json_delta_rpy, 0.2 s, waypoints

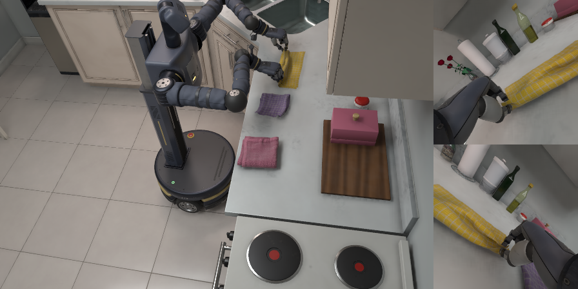R 528 60 940, 38 1 -93, 92 3 38, 0, tips 16 41 123, 18 56 124, 7 45 63, -11 43 56, -22 42 51. L 521 301 940, 37 1 -93, -93 -3 -37, 0, tips 15 -39 123, 17 -53 124, 7 -45 63, -10 -43 56, -22 -42 51. Base. Camera 714 -1357 2196, -24 60 -77, 96 24 -11

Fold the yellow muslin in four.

{"right": {"position": {"x": -12.6, "y": -0.1, "z": -4.6}, "rotation": {"roll": -0.1, "pitch": 0.1, "yaw": 0.0}, "thumb": {"thumb_x": 1.3, "thumb_y": 15.6, "thumb_z": -6.3}, "index": {"index_x": 1.4, "index_y": -16.1, "index_z": -7.3}, "middle": {"middle_x": 0.0, "middle_y": 0.1, "middle_z": 0.0}, "ring": {"ring_x": -0.2, "ring_y": 0.2, "ring_z": -0.2}, "little": {"little_x": 0.6, "little_y": 0.1, "little_z": 0.6}}, "left": {"position": {"x": -13.1, "y": 0.2, "z": -5.1}, "rotation": {"roll": 0.0, "pitch": 0.0, "yaw": -0.1}, "thumb": {"thumb_x": 1.8, "thumb_y": -17.9, "thumb_z": -7.3}, "index": {"index_x": 2.7, "index_y": 16.1, "index_z": -7.3}, "middle": {"middle_x": 0.0, "middle_y": -0.1, "middle_z": 0.4}, "ring": {"ring_x": -0.1, "ring_y": 0.0, "ring_z": 0.0}, "little": {"little_x": 0.3, "little_y": 0.0, "little_z": -0.2}}}
